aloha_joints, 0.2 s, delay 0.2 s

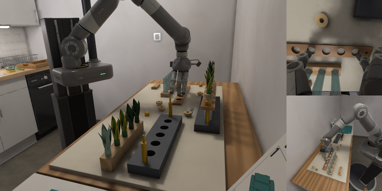R joints -56 39 -8 98 -7 52 91, 431 434 62, 0 -1 -100, 50 -87 1, 143, tips 0 -85 175, 30 123 159, 0 82 178, -30 124 157. Torso joints 811. Camera 1143 -422 380, -74 60 -30, 64 77 -5
[-0.971, 0.675, -0.137, 1.706, -0.130, 0.901, 1.597, 0.94, 0.000, -0.085, 0.175, 0.030, 0.123, 0.159, 0.000, 0.082, 0.178, -0.030, 0.124, 0.157, 0.811]

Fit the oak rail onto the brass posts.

[-0.971, 0.690, -0.134, 1.710, -0.120, 0.877, 1.603, 0.95, 0.000, -0.085, 0.175, 0.030, 0.125, 0.156, 0.000, 0.082, 0.178, -0.030, 0.124, 0.157, 0.811]
